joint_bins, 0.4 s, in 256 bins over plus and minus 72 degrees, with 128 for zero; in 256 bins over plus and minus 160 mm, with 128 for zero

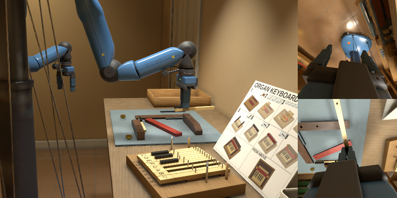R joints 59 11 102 0 -113 -21, 294 -568 990, 1 0 -100, -61 -79 -1, 10. L joints 0 -13 123 0 -109 0, 344 216 956, 0 0 -100, 0 -100 0, 94. Torso joints 806. Base. Camera -878 -1205 1300, 80 56 -21, 58 -82 2

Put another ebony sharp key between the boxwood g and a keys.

155 131 123 128 130 97 0 128 128 128 128 128 128 255 128 128 128 128
